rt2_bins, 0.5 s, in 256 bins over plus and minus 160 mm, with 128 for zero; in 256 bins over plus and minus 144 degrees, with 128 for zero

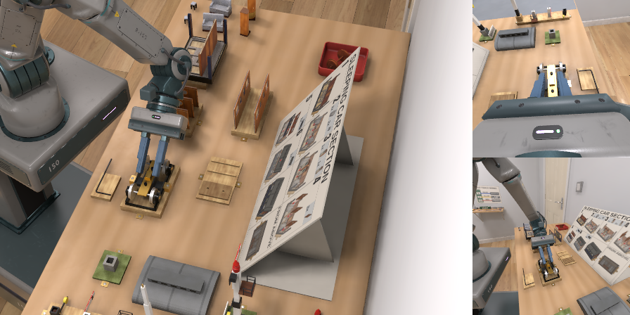R 445 -33 68, 26 -78 -58, -95 -31 -1, 24. Camera 1103 -671 1190, -36 52 -77, 83 55 -1

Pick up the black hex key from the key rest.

0 111 126 149 143 125 100 200
